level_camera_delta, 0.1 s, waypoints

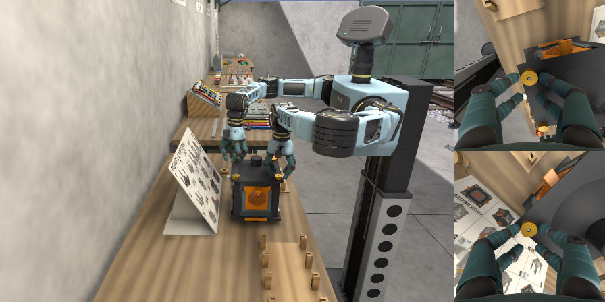R 22 479 1060, -6 100 -6, 69 0 -72, 28, tips 19 -22 131, 19 22 131, -19 18 129, -19 -18 130. L 183 478 938, 3 100 8, -96 0 26, 29, tips 19 22 131, 19 -23 132, -19 -18 129, -19 18 129. Base. Camera 676, 0 39 92, 100 0 0

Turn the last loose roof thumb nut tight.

R514500495500399500500t500500500i500500500m500504501r500495502 L484500498499399500501t500499500i500500500m500496501r500505502 B500500499
